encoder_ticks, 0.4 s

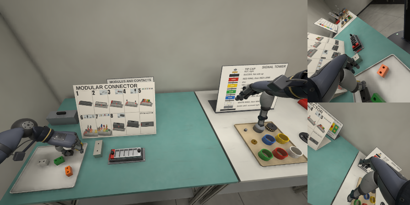R joints 19 123 -17 133 93 -42 42, 408 -364 337, 0 0 -100, 100 0 0, 96, tips 15 -12 123, 21 106 124, 4 106 125, -13 107 122, -28 104 102. L joints 29 59 -37 86 101 -76 -80, 463 338 57, 0 -1 -100, -3 100 -1, 28, tips 15 -17 124, 15 -77 126, 6 -44 74, -10 -40 66, -21 -39 60. Torso joints 738. Base. Head -6 43. Camera 133 -8 655, 73 -7 -68, -10 -99 0
2268,3451,1858,3556,3105,1565,2521,96,15,-12,123,21,106,124,4,106,125,-13,107,122,-28,104,102,2381,2722,1626,3024,3194,1183,1135,28,15,-17,124,15,-77,126,6,-44,74,-10,-40,66,-21,-39,60,738,0,0,2048,1981,2536

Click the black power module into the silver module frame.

2268,3451,1858,3555,3105,1564,2521,96,15,-12,123,21,106,124,4,106,125,-13,107,122,-28,104,102,2391,2718,1625,3006,3192,1168,1118,28,16,-18,125,15,-78,126,6,-44,74,-10,-40,66,-21,-39,59,738,0,0,2048,1981,2536
